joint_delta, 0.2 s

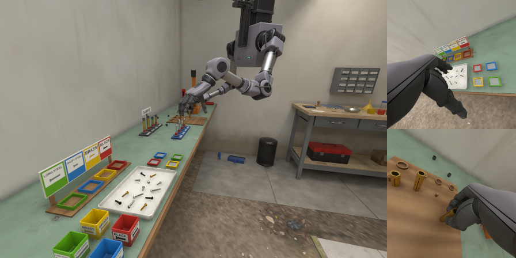R joints -24 27 93 -11 -51 71, 316 -508 51, -1 0 -100, 65 -76 0, 12, tips 15 34 124, 22 61 125, 5 60 125, -11 40 66, -27 38 60. L joints 25 25 91 25 -79 1, 592 425 282, 0 0 -100, -100 0 0, 96, tips 15 12 123, 26 -105 124, 5 -106 125, -16 -106 122, -40 -102 103. Torso joints 647. Base. Camera 854 1198 464, -31 -90 -31, -95 32 2

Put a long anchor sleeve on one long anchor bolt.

R500501500500500500488t501516495i499491497m500491497r500500497l500500497 B500500500
